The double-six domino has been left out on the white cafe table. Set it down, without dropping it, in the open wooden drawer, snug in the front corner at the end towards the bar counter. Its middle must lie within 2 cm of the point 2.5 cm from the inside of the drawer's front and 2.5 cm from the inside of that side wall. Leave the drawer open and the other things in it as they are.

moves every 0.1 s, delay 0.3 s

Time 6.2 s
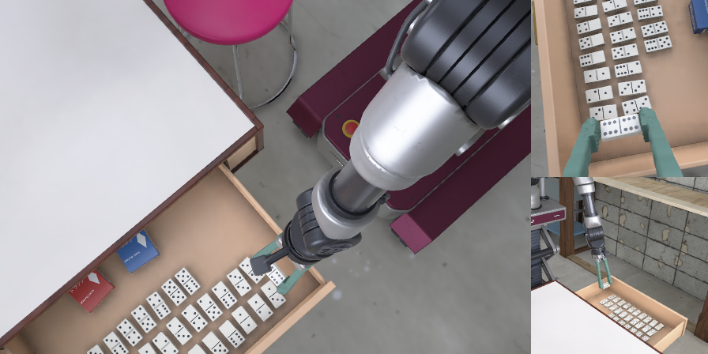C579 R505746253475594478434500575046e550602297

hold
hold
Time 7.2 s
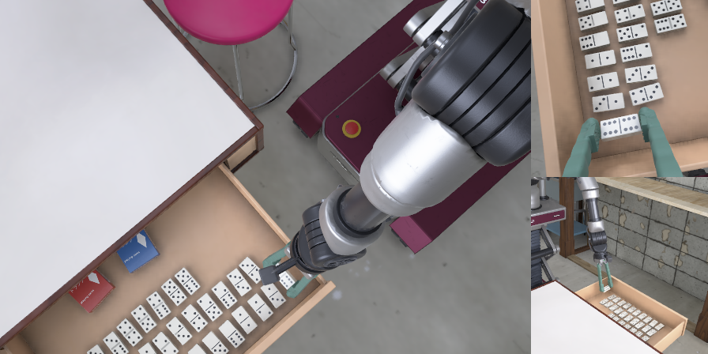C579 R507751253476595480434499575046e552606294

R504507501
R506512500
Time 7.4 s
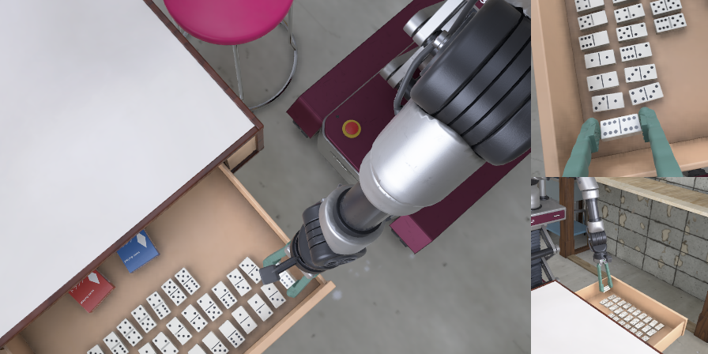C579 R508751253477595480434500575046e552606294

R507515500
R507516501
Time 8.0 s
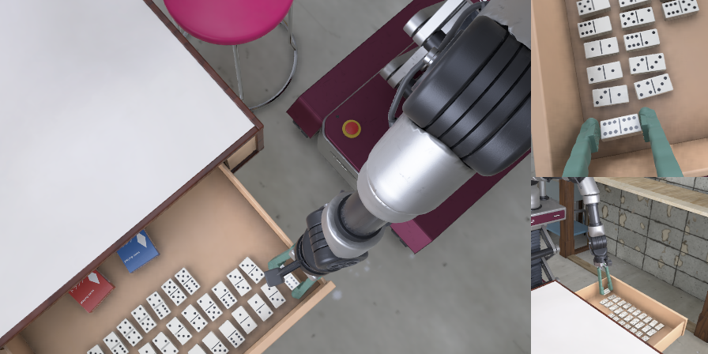C579 R510758252477595480434500575047e551613293

R503504504
hold
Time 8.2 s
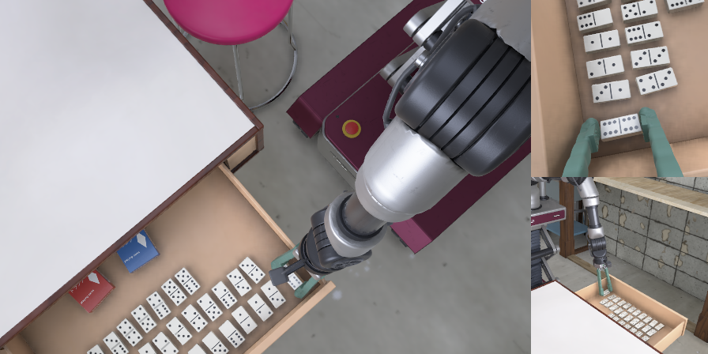C579 R512760253476595479434500575047e549614293

R502501503
hold
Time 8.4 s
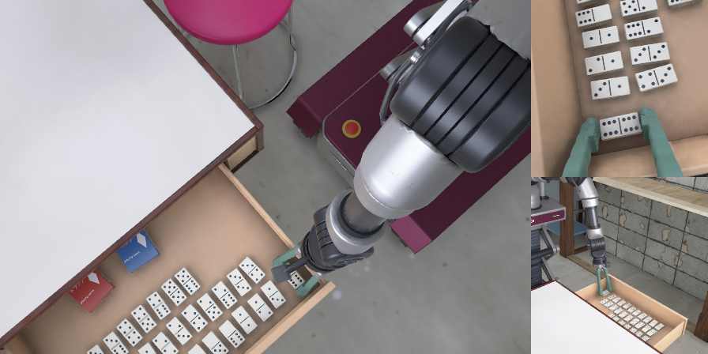C579 R512761253476595479434500575047e549614294

hold
R501500503500500500510
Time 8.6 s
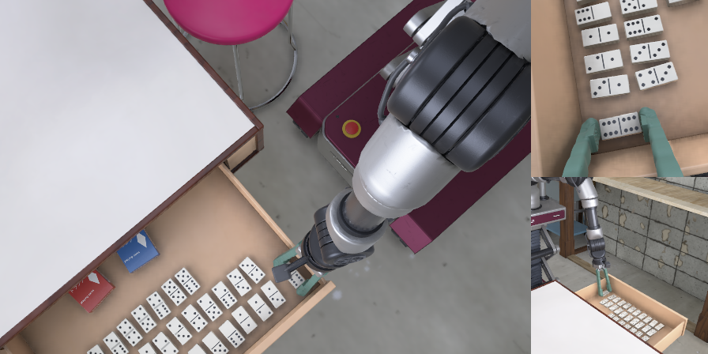C579 R512761253476595479434500575047e549614294

R501500502500501500507
hold
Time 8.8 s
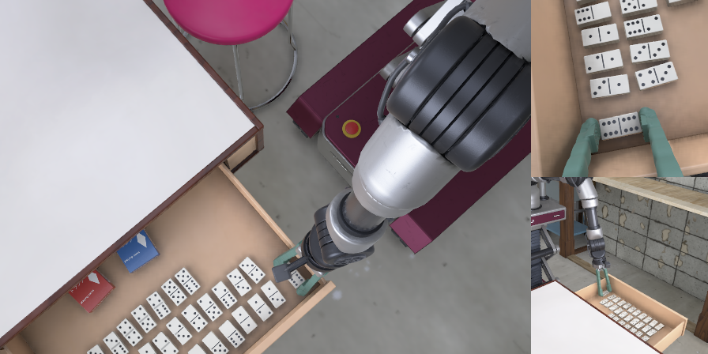C579 R512761253476595479434500575047e549614294

hold
hold
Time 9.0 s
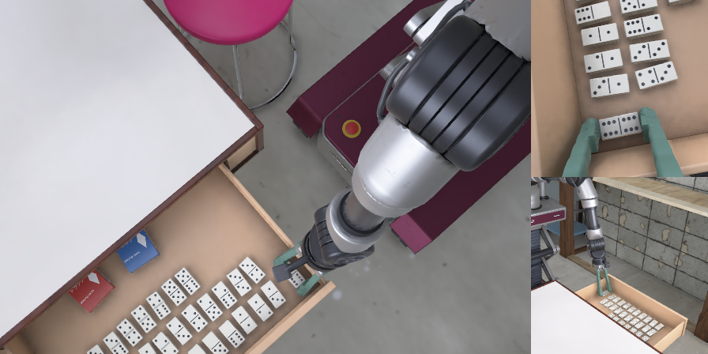C579 R512761253476595479434500575047e549614294

hold
R500495503
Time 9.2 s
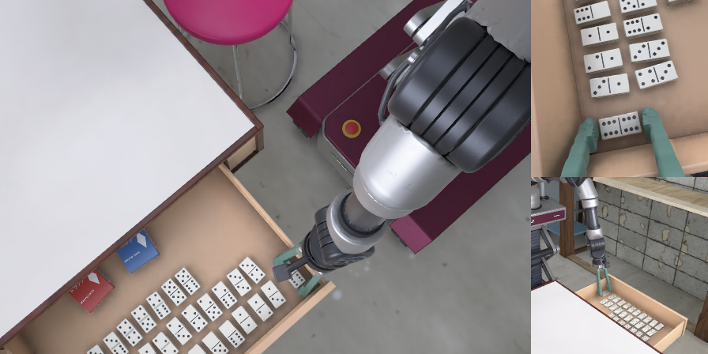C579 R512761253476595479434500576054e549614294

R500488504
R493485511
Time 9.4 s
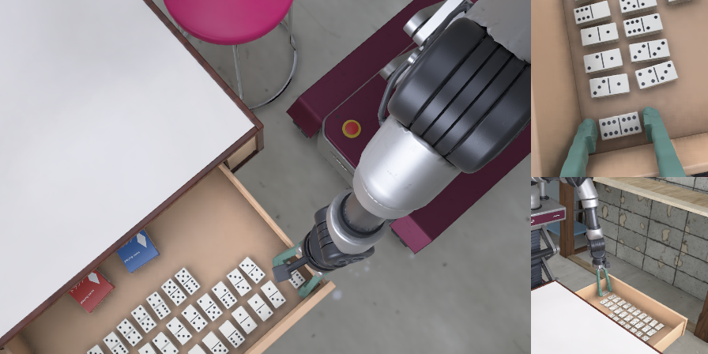C579 R512761253476595479435500576054e549614294

R483486521
R476494529
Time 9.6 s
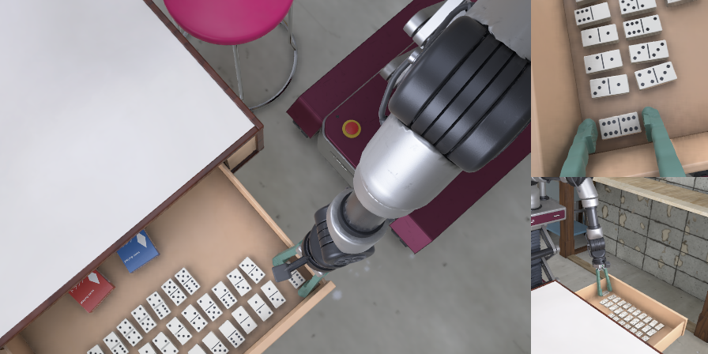C579 R512759254476595479434500576054e549612294

R473500531
R479508526
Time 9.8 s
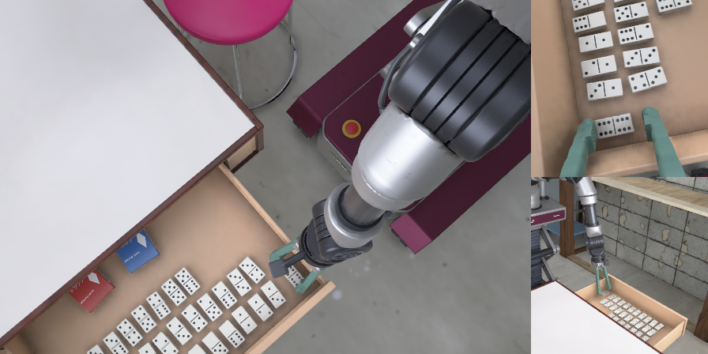C579 R509756257476595480435500576054e546610298

R489513515
R501512502
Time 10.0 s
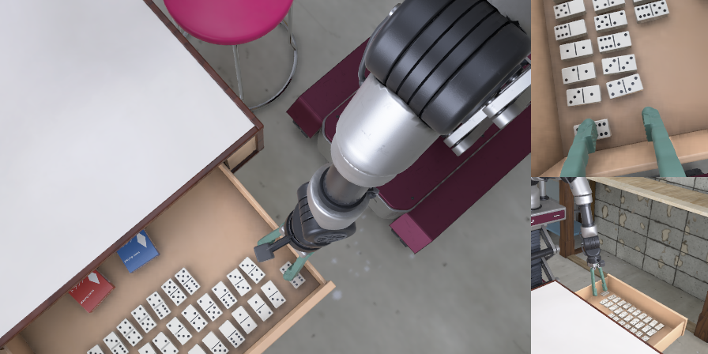C579 R502756264476595480435500576054e540609304

R510507493
R513501489500500500500
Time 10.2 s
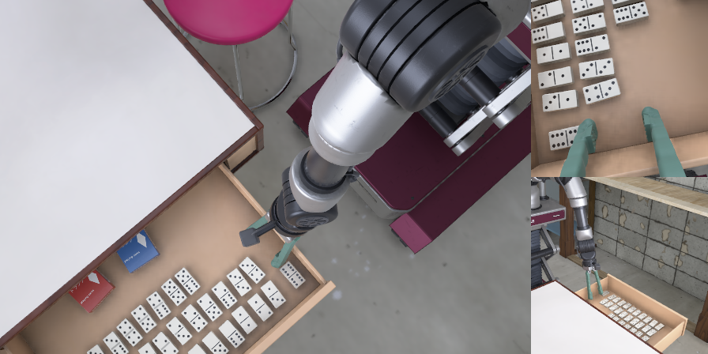C579 R499759267477595479435500576054e537612307

R512499491
R508499494
